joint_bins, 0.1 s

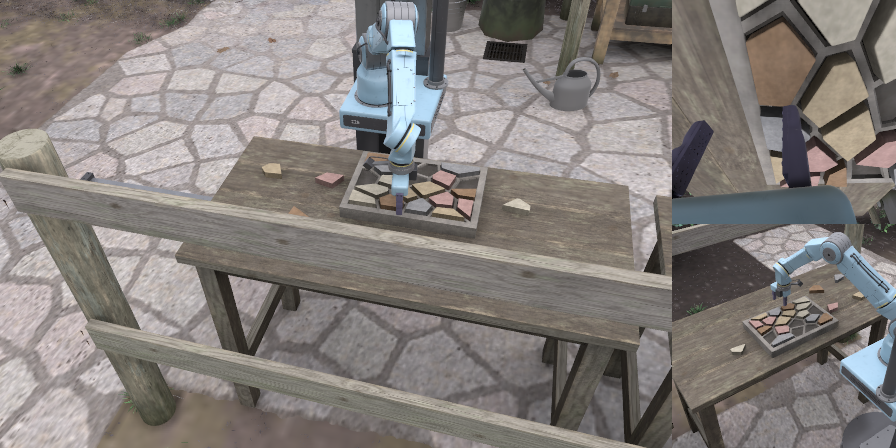R joints -26 47 -9 84 -7 58 -101, 615 214 85, 1 0 -100, -98 -18 0, 67. Torso joints 519. Base. Camera 1856 490 1184, -68 -26 -69, -31 95 -6

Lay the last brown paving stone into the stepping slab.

128 129 119 127 136 130 153 239 128 128 128 128
